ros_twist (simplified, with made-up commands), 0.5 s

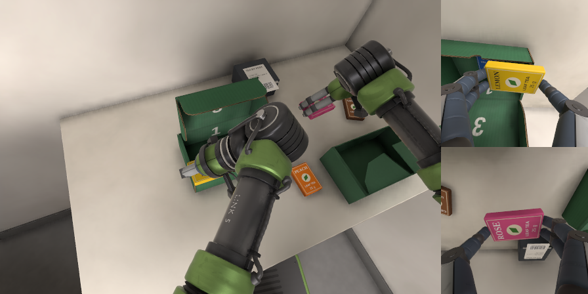R 505 -179 127, 28 9 -96, -31 95 0, 82, tips 0 -49 145, 12 50 146, -12 50 146. L 361 160 125, 29 11 -95, -21 98 5, 82, tips 0 49 145, 12 -50 147, -12 -50 147. Base. Camera 146 202 636, 45 -14 -88, -18 -98 6

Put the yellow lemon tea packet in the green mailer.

right_twist: {linear: {x: -0.001, y: 0.000, z: 0.001}, angular: {x: 0.00, y: 0.00, z: 0.00}}
right_gripper: {position: 0.068}
right_thumb: {thumb_x: 0.000, thumb_y: 0.000, thumb_z: 0.000}
right_index: {index_x: 0.000, index_y: 0.000, index_z: 0.000}
right_middle: {middle_x: 0.000, middle_y: 0.000, middle_z: 0.000}
left_twist: {linear: {x: 0.002, y: -0.009, z: -0.001}, angular: {x: -0.02, y: -0.02, z: 0.00}}
left_gripper: {position: 0.068}
left_thumb: {thumb_x: 0.000, thumb_y: 0.000, thumb_z: 0.000}
left_index: {index_x: 0.000, index_y: 0.000, index_z: 0.000}
left_middle: {middle_x: 0.000, middle_y: 0.000, middle_z: 0.000}
cmd_vel: {linear: {x: 0.000, y: 0.000}, angular: {z: 0.000}}
